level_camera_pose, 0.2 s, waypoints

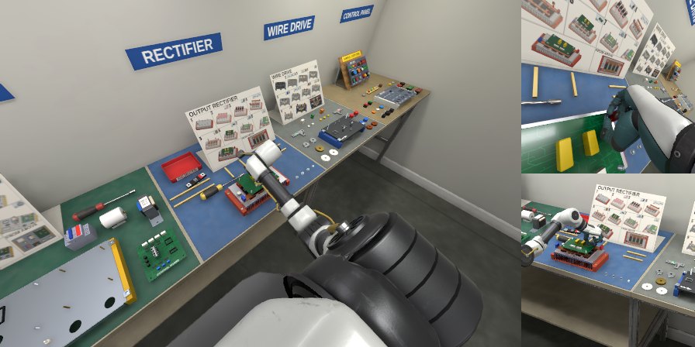R 16 615 598, 1 100 8, 0 -8 100, 1, tips 17 34 106, 19 57 108, 6 44 71, -10 40 63, -21 39 57. Base. Head -39 48. Camera 698, 0 75 67, 100 0 0
R504654400501600508500492600001t500500500i500500500m500500500r500500500l500500500 B500500500 E500500

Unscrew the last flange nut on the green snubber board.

R504654400497600508459492591000t501503499i501494497m500500498r500501498l500501499
